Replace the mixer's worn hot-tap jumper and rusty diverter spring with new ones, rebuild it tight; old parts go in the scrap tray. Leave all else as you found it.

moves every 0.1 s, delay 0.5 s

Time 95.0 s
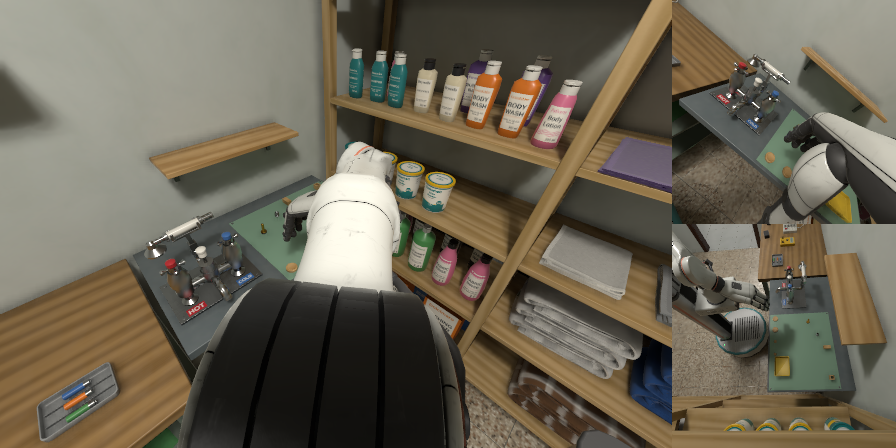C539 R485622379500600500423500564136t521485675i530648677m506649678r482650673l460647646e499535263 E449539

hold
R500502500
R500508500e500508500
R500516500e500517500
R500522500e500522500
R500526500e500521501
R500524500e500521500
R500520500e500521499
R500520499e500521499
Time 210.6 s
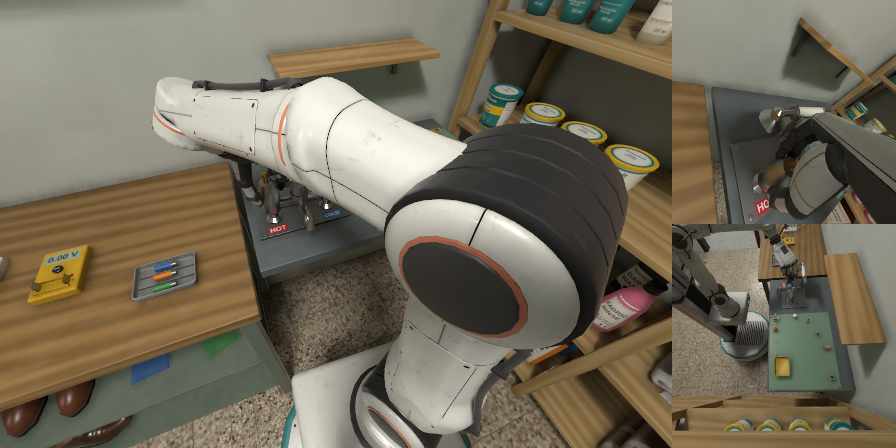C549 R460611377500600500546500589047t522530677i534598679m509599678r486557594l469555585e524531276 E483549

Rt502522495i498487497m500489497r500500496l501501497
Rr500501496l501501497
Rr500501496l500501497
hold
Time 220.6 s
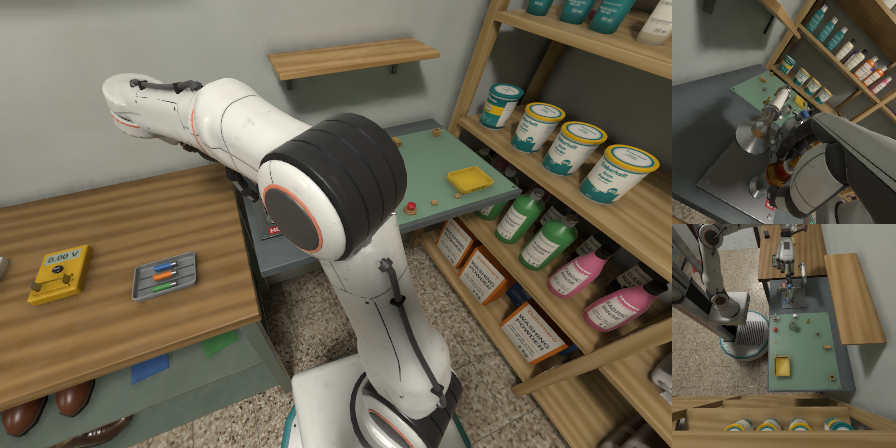C549 R460612377512599500594489532048t521532677i534601678m509602678r486557594l470556585e500539295 E483549

Rt500505500i500495500m500494500
hold
Rt500505500m500494499
Rt500505500i500495500m500494499
Rt500499500m500494500
Rt500499500i500495500m500499500
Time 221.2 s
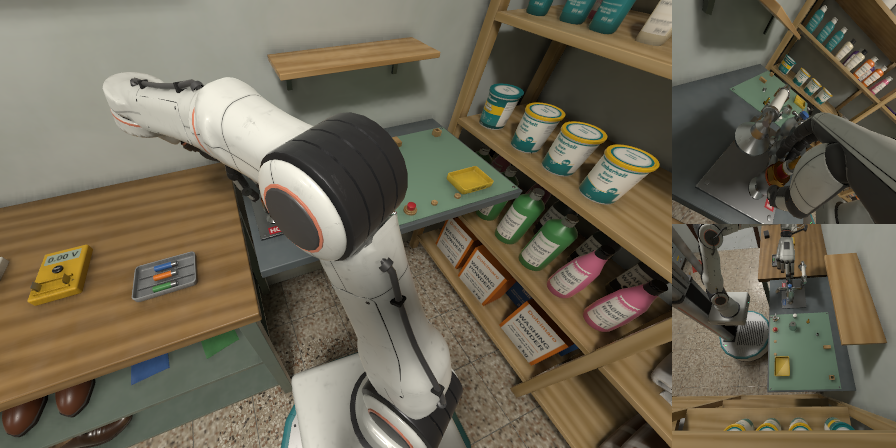C549 R460611377512599500594489532048t521532677i534601678m509601678r486557594l470556585e501539295 E483549

Rt500510498i499497499m500496498r500500499l500500499
Rt502528493i498490497m499489495r500500496l501501497
Rt504542485i497483494m499481492l501501496
Rt505544483i498480493m499479491r500500496l501501496
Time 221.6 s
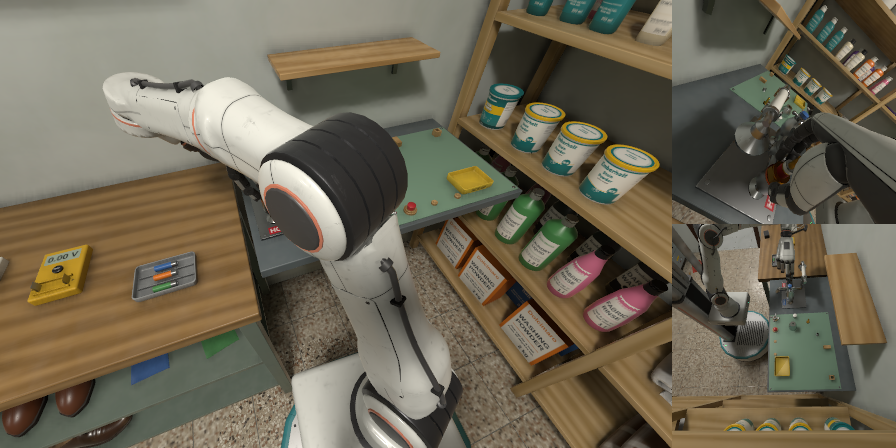C549 R460611377512599500594489532037t521537677i534595678m509595678r486557594l470556585e501539295 E483549

Rt505544483i498479493m499478491r500500496l501501496
R502499500r500500496
Rr500501496l500501497
Rr500501496l500501497
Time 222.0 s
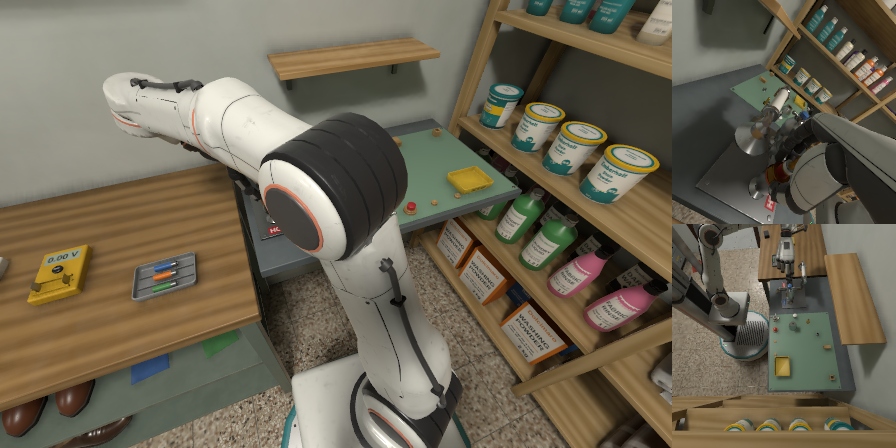C549 R460611377512599500594489532033t521539676i533593678m509594678r486557591l470556582e501539295 E483549

hold
R502499500501497500500r500501496l500501497
R502499499501491500500
R502499499500486500500
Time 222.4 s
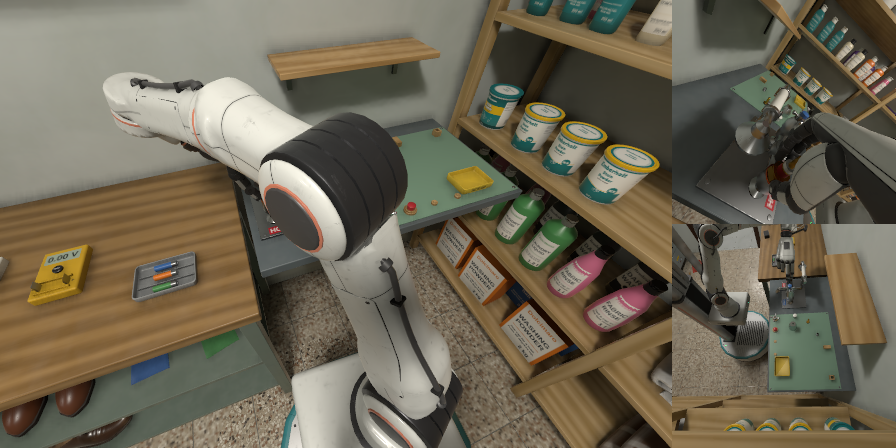C549 R460611377512599499594489532032t521540676i534593678m509594678r486557586l470558578e501539295 E483549

R501499499500483500500r499502498l500501498
R501499499500481500500
R502499499501481500500
R502499499501481500500
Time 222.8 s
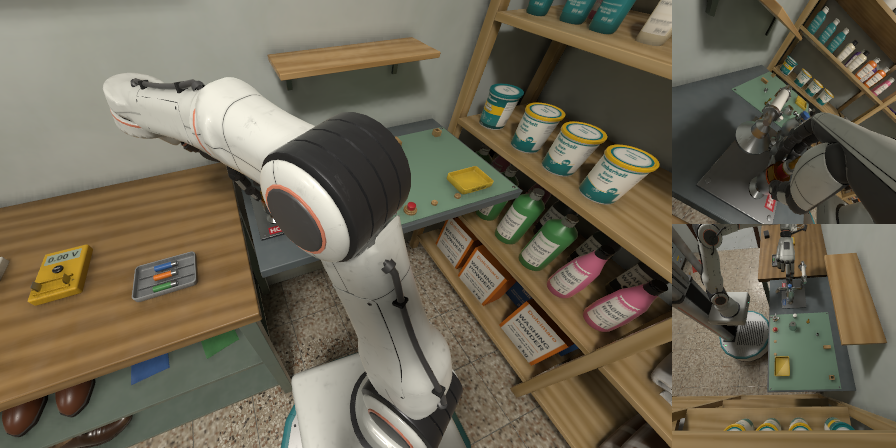C549 R460611377512599501592489537032t522540676i534593678m509593678r486558581l469559574e502538294 E483549

R502499499500480500500
R502499499500482501500
R502500499501484501500
R502500499501489500500
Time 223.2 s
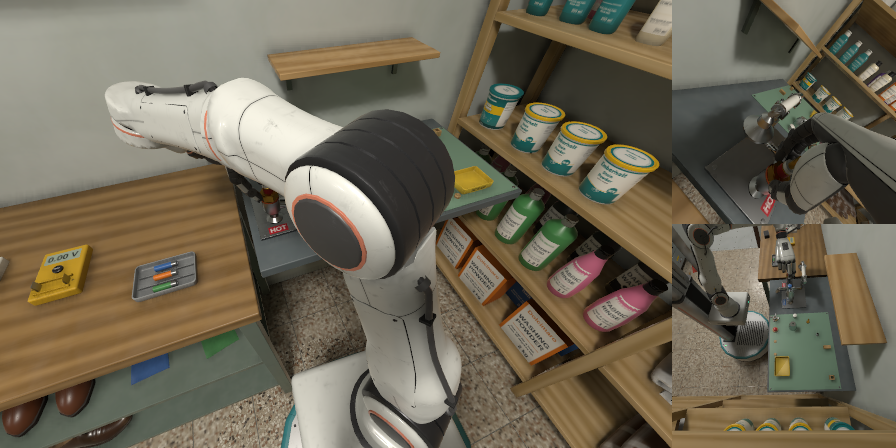C549 R460611377511599503579489561032t522540677i534593678m509593678r486560580l469560572e509534287 E483549

hold
hold
Rt502533489i497484495m499484494r500501500
Rt500512497i499494498m500494498
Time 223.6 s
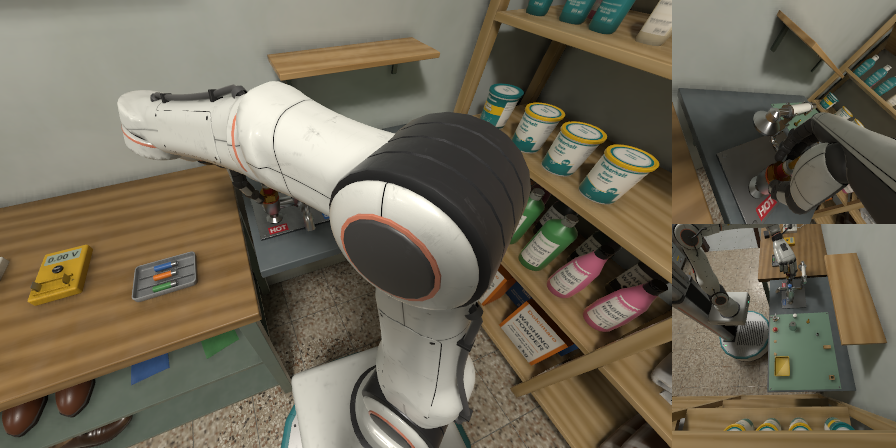C549 R460611377510599506559489580032t523540677i534593678m509593678r486560580l469560572e517532280 E483549

Rt500499500i500501500m500501500r500499500
R502499499t500499500i500501500m500501500r500499500
R502495500500500502500t500499500i500502500m500502500
R502490500499501503500t500499500i500502500m500502500
R502486501499502504500t500497500i500503500m500503500
R502487501499502504500i500501500m500502500
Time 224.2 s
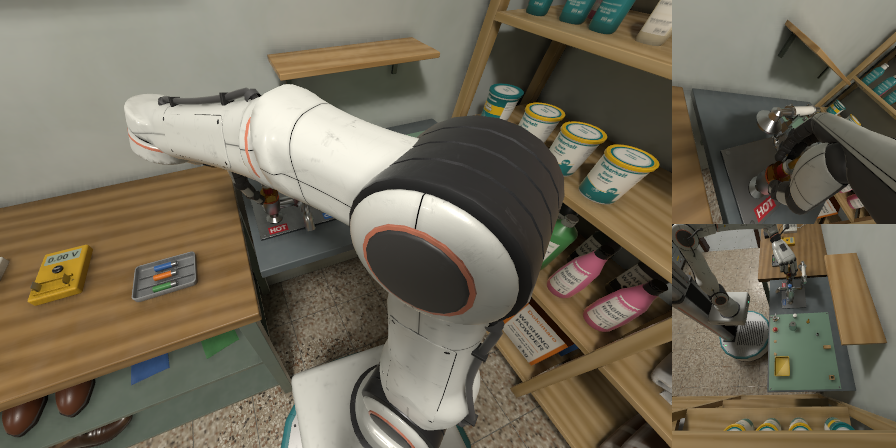C549 R460611377510599507556489582035t523538677i534594678m509594678r486560580l469560572e519532279 E483549

R502492500r500499503l500499502
Rt499500500l501496504
Rr500498508l500498506
Ri499500500r500499506l502497505
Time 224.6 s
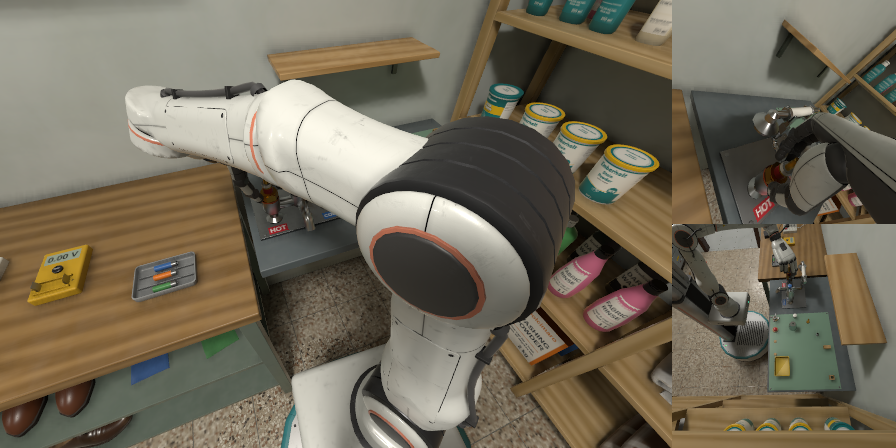C549 R460608377506600506558492581040t523536677i534597678m509597678r486560580l469560572e520531278 E483549

Rt499504500i499498500m500497500r500499510l501499509
Rt499506500i500496500m500495500
Ri500496500m500495500
Rt500505500i500496500m500495500
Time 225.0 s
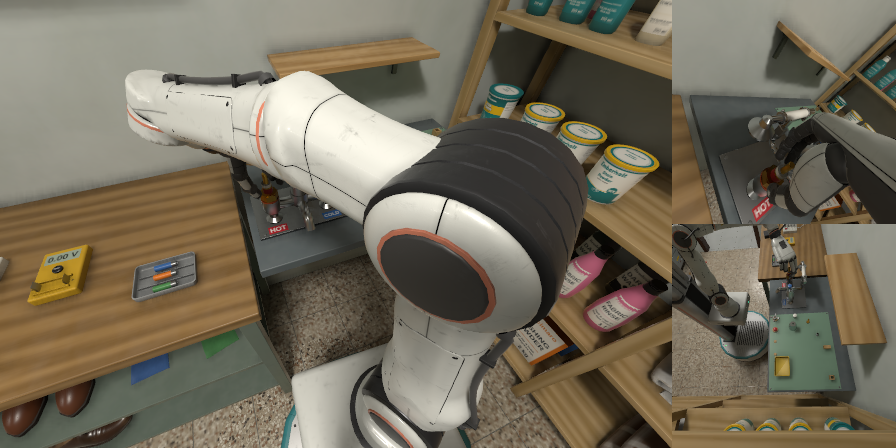C549 R460606377504600505559494581042t522534677i534597678m509598678r486558584l469557576e521531278 E483549

Rt500505500i500496500m500495500
Rt500501500i500501500m500499500
Rt501512497i499494499m499494498r500500498l500500498
Rt502526492i498487497m499488495r500500496l501500496
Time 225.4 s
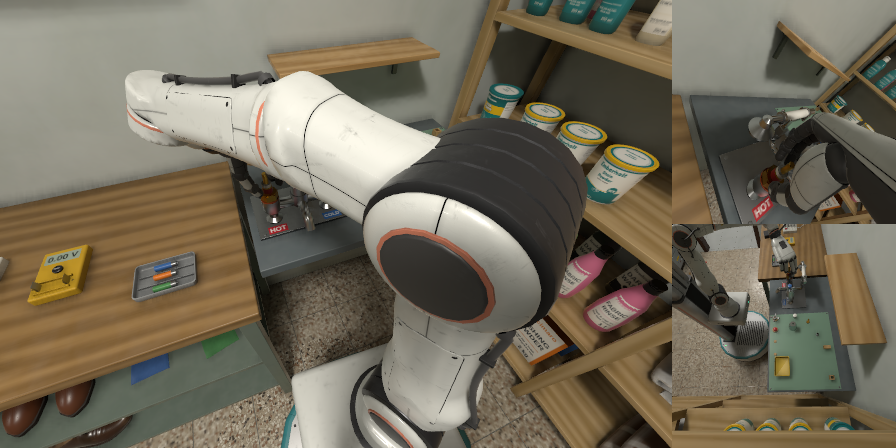C549 R460606377504600505559493581033t521539677i534594678m509593678r486557594l470556585e521531278 E483549

Rt503533488i498483495m499484493r500500496
Rt499497501i501503501m501505502r500500502l500500502
Rt499495501i501505502m501507503l500500503
Rt499495501i501506502m501507503
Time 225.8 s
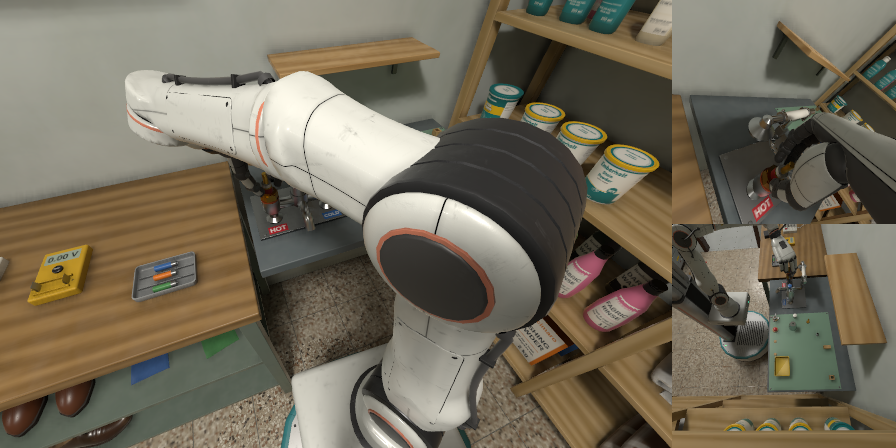C549 R460606377504600505559493581025t522544676i533591678m509589678r486557594l470556584e521531278 E483549

Ri500502501m500503501
R503500500m500499500
R511501500
R518501498
